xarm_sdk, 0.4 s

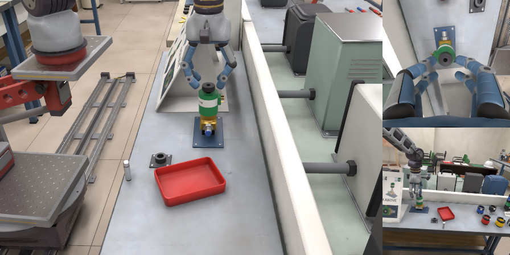R 804 -310 130, 0 0 -100, -100 -2 0, 36, tips 18 -26 147, 18 26 147, -18 26 147, -18 -26 147. Base. Camera 866 -1019 463, -12 83 -54, 99 13 -2
arm.set_servo_cartesian([804.3, -309.9, 130.1, -179.8, -0.3, -88.7])
arm.set_gripper_position(242)
arm.move_thumb(18.4, -26.0, 146.8)
arm.move_index(18.4, 26.0, 146.8)
arm.move_middle(-18.4, 26.0, 146.8)
arm.move_ring(-18.4, -26.0, 146.8)
base.move(0.0, 0.0, 0.0)

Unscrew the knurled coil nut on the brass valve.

arm.set_servo_cartesian([804.2, -309.9, 123.3, -179.8, -0.3, -88.7])
arm.set_gripper_position(245)
arm.move_thumb(18.4, -25.6, 146.9)
arm.move_index(18.4, 25.2, 146.8)
arm.move_middle(-18.4, 25.2, 146.8)
arm.move_ring(-18.4, -25.2, 146.8)
base.move(0.0, 0.2, 0.0)
